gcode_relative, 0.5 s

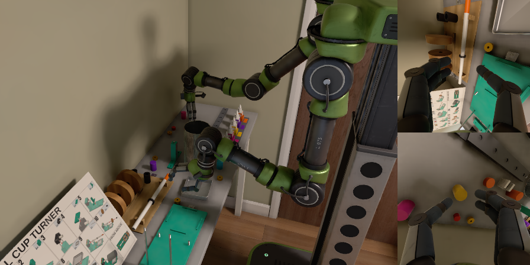R 654 -368 871, -14 24 -96, -48 83 28, 41, tips 0 -29 145, 12 28 146, -12 29 147. L 507 202 929, 71 0 -71, -71 0 -71, 47, tips 0 33 145, 12 -31 147, -12 -31 147. Base. Camera 157 1104 1751, 25 -81 -53, -95 -30 2

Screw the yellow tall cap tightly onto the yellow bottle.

T1 G91 G1 X-0.1 Y1.0 Z-27.7 A0.0 B0.0 C0.0 S41.1
T2 G91 G1 X0.0 Y0.0 Z0.0 A0.0 B0.0 C0.0 S47.4
